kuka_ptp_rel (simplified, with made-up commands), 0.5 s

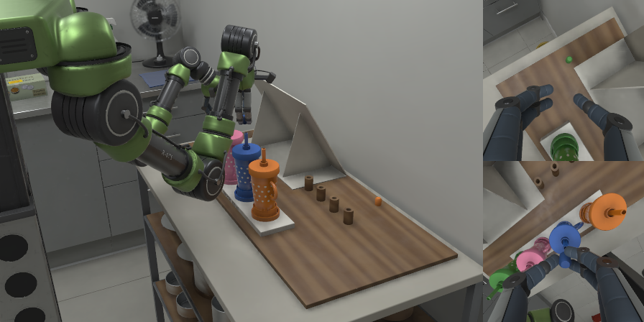R joints -35 41 109 17 -111 167, 512 118 1169, 0 0 -100, -50 -86 0, 8, tips 0 -14 145, 12 10 146, -12 13 146. L joints 34 25 106 35 -96 118, 585 494 1042, 24 21 -95, 80 -60 6, 30, tips 0 24 146, 12 -24 146, -12 -23 146. Torso joints 637. Base. Camera -38 -1155 1698, 35 83 -43, 91 -40 -4

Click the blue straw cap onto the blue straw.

R: PTP_REL {A1 0.28, A2 -3.14, A3 -0.91, A4 -0.10, A5 3.09, A6 -1.12}
R: GRIP(0.0)
